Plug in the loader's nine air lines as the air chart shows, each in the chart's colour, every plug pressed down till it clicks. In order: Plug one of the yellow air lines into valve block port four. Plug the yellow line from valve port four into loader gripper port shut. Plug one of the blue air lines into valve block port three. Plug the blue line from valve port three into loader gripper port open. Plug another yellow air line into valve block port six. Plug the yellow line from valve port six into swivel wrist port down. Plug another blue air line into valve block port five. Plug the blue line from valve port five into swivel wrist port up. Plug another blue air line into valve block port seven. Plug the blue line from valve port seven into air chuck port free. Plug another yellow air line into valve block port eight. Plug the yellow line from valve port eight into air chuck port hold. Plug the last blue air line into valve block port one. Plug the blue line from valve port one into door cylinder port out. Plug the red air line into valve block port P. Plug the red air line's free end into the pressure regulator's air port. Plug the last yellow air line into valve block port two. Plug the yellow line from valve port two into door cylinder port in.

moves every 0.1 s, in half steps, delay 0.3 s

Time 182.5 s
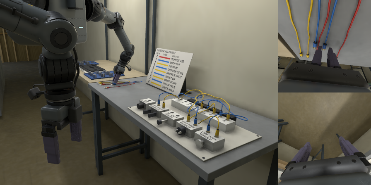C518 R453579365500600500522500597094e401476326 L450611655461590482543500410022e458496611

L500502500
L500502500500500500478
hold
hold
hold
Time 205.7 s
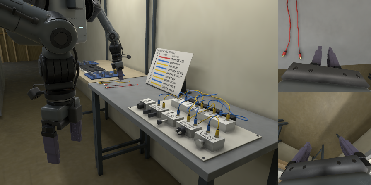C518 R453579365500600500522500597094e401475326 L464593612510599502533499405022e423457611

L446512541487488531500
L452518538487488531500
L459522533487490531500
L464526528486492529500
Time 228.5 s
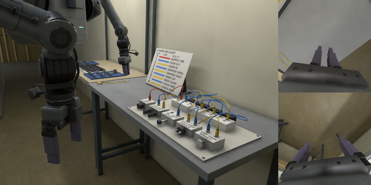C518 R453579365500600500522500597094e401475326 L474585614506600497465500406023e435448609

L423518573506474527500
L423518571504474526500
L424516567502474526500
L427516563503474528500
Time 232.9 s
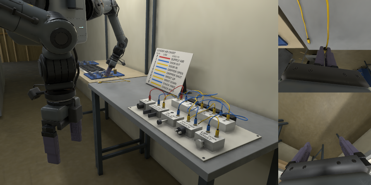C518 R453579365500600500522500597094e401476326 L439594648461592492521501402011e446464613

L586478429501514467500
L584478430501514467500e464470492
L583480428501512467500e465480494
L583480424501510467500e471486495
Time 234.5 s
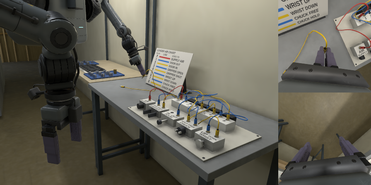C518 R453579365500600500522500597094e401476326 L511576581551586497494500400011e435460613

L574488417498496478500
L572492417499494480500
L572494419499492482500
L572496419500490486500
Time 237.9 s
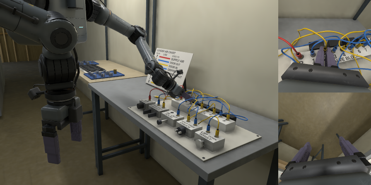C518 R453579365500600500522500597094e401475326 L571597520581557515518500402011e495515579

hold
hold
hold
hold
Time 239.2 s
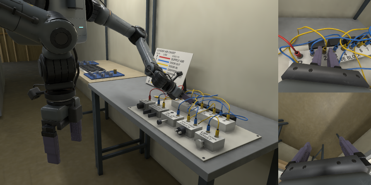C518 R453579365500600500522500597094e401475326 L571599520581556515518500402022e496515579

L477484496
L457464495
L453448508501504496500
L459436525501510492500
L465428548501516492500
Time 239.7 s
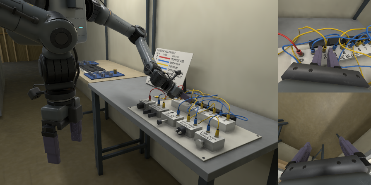C518 R453579365500600500522500597094e401475326 L566595519581557515518500402022e495513581

L468432566501520494500e446444576
L469450580500524502500e402450597
L467472584500528514500e382444596
L472484576502526522500
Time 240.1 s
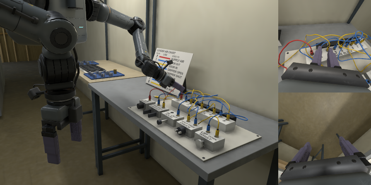C518 R453579365500600500522500597094e401476326 L558580528585552506507500400022e489500593

L474492563503522530500
L474498553504520534500
L474500551505518534500
L476502549507518533500
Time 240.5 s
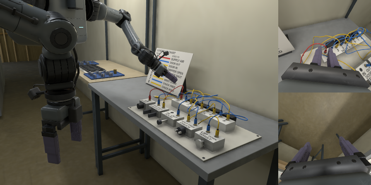C518 R453579365500600500522500597094e401476326 L551576544576564491488501401022e466488609

L479502542508516535500
L480504540508514535500
L480504538510514535500
L480504536512516535500
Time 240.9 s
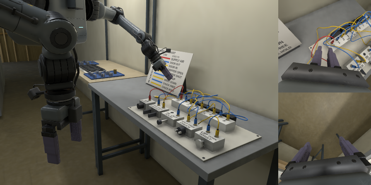C518 R453579365500600500522500597094e401476326 L545576554556582486475500403022e458485612

L481504533514516534500
L481506532514514534500
L482508529513514532500
L484512529515514532500
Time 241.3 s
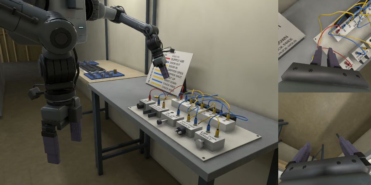C518 R453579365500600500522500597094e401476326 L540577562532594488464500407022e462484611

L484520527517514532500
L483530523517512530500e562496470
L483540523517512528500
L487550522516512526500
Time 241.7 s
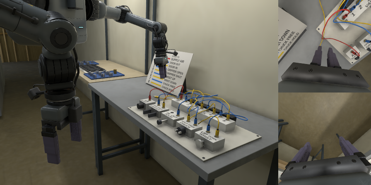C518 R453579365500600500522500597094e401476326 L536580568508600496454500411022e473484607

L483560521516510526500
L485566519516510524500
L485568519516512524500
L488560516513510520500
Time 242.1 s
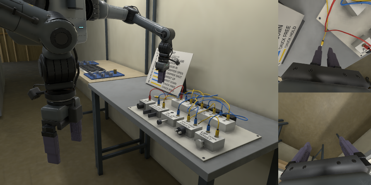C518 R453579365500600500522500597094e401475326 L533590573487599508447500415022e486486598

L492548511510506514500
L493526507507504507500
L498508502
hold
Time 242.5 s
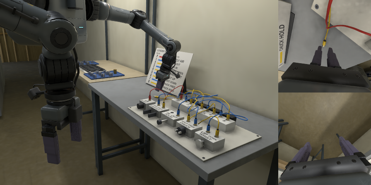C518 R453579365500600500522500597094e401475326 L530604577473594519441500419022e497493588

L500500500500500500500
hold
hold
hold
hold
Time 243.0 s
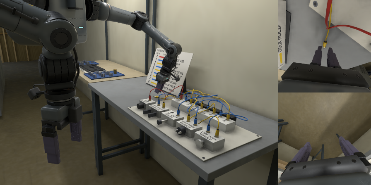C518 R453579365500600500522500597094e401476326 L530605577473594521440500420022e497494587

L500518502
L499536504500498500500
L498542502
L500536500
L500524500
L500512500
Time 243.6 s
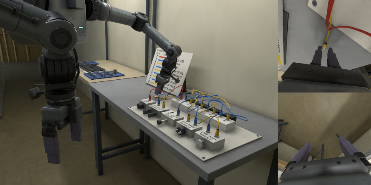C518 R453579365500600500523500597094e401476326 L529610577472594520441500419022e499497584

hold
L500502500
L500502500500500500478
hold
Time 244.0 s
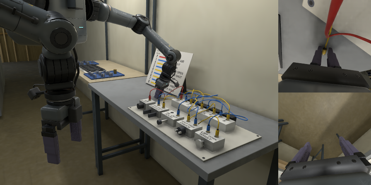C518 R453579365500600500522500597094e401475326 L529614577472594520441500419022e499499583

hold
hold
hold
hold
hold
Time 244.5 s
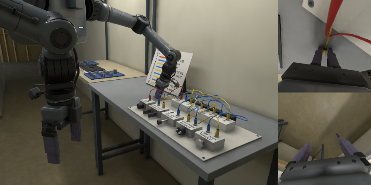C518 R453579365500600500522500597094e401476326 L529614577472594520441500419012e499499583

hold
L506472501495500493500
L512440502490502486500
L517416503487502482500
L516406499485502482500
L518404497483504481500
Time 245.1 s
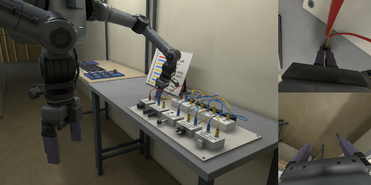C518 R453579364500600500522500597094e401476326 L530610577476595518440500420011e495494589

L518406499482504479500
L519412495482502477500
L520424489480504475500
L521444482477504473500
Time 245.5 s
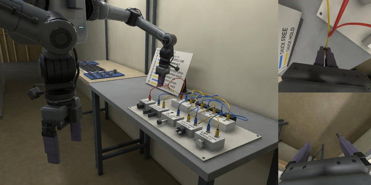C518 R453579365500600500522500597094e401476326 L534590577491599507438500421011e480485602

L522462476475504472500
L522478472473504472500
L521490470473504472500
L521494468475502470500
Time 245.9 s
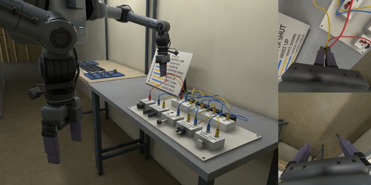C518 R453579365500600500522500597094e401476326 L539575574511599491437501423011e466483610

L521494466475502470500
L519494456475502470500
L519494444473502470500
L516496422473500472500
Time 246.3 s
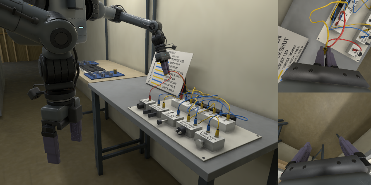C518 R453579365500600500522500597094e401476326 L544572568532591473435500424011e455483613

L514496400475498474500
L508496389480494475500
L502498386482492479500
L494500388485488484500
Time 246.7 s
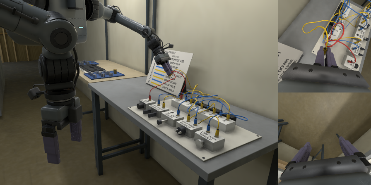C518 R453579365500600500522500597094e401475326 L548570553550575457434500424011e454484613

L488502389488486486500
L484506391490484486500e576522469
L483508393490482486500e588534455
L483506393491480483500
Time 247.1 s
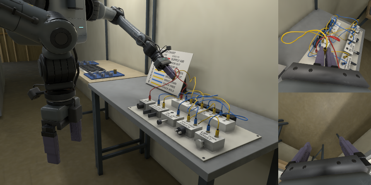C518 R453579365500600500522500597094e401475326 L548569529563561453440500420011e464487610

L477514396491478481500
L479528410489478482500
L482546426491482483500
L487562447494486487500
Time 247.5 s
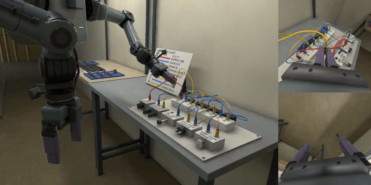C518 R453579365500600500522500597094e401475326 L545571505576550459452501412011e484498598

L492572465496488488500
L496568476496492490500e489582443
L497554482499494492500
L499532492499498496500
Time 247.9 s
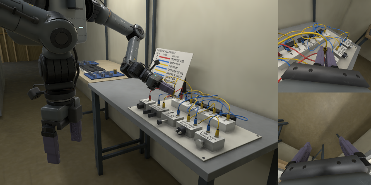C518 R453579365500600500522500597094e401475326 L541582491586539466463499407011e493521578

hold
hold
hold
hold
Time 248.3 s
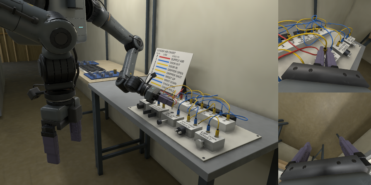C518 R453579365500600500522500597094e401475326 L541592488588535469467500406011e491529572

hold
hold
hold
hold
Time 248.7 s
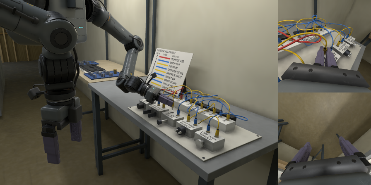C518 R453579365500600500522500597094e401475326 L541592488588535468466500406011e491529573

hold
L500508500
L500516500
L500518498
L500514498
L500514500
L500516502
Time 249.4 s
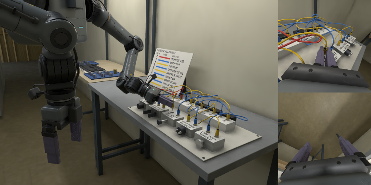C518 R453579365500600500522500597094e401475326 L541594488588535468466500406011e491530572

L498518502
L498522502502500502500
L496524503505498503500
L494526503
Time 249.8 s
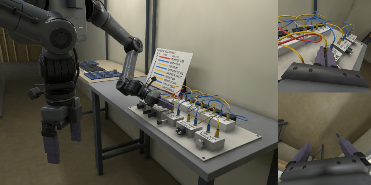C518 R453579365500600500522500597094e401475326 L541597488588534468466500406011e490532571

L495520505
hold
hold
L498510502503500504500
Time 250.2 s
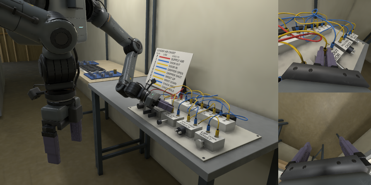C518 R453579365500600500522500597094e401475326 L541599488589533469467500406011e489533569

L500504500500500500511
L500502500
hold
hold
hold
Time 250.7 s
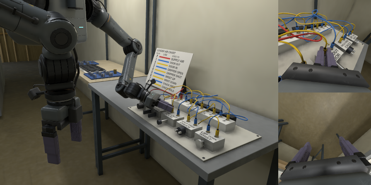C518 R453579365500600500522500597094e401475326 L541599488589532469467500406011e489534569

hold
hold
hold
L477490508e484506515
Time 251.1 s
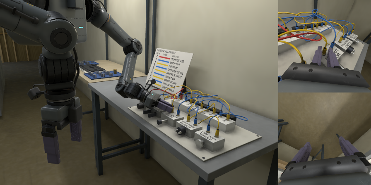C518 R453579365500600500522500597094e401475326 L541599488589533469467500406022e489533569

L456478515e465512532
L457458519e458506543
L476434516500500500540e465494546
L498414511500500500540e484478541
L511404508500500498540e502462536
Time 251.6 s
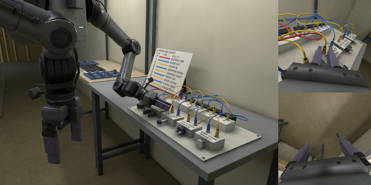C518 R453579365500600500522500597094e401475326 L535595490589534469467500406022e483535575

L531408517500500498540e510446539
L547422527500500500540
L550444530500500500539
L543464525
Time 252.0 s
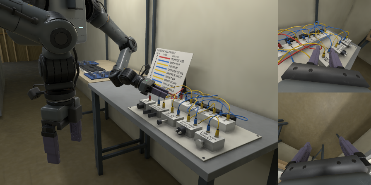C518 R453579365500600500522500597094e401475326 L535576493589534469467500406048e482526584

L525484514
hold
hold
hold
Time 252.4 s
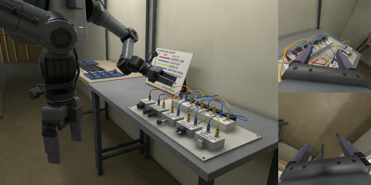C518 R453579365500600500522500597094e401476326 L544565499589533469468500405093e483516591

hold
hold
hold
hold
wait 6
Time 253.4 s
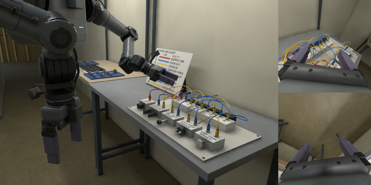C518 R453579365500600500522500597094e401475326 L545565499589533469467500405094e482516592

hold
hold
L502500500
hold
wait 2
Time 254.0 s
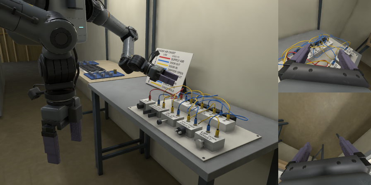C518 R453579365500600500522500597094e401475326 L545565499589533469467500405094e483516592

done
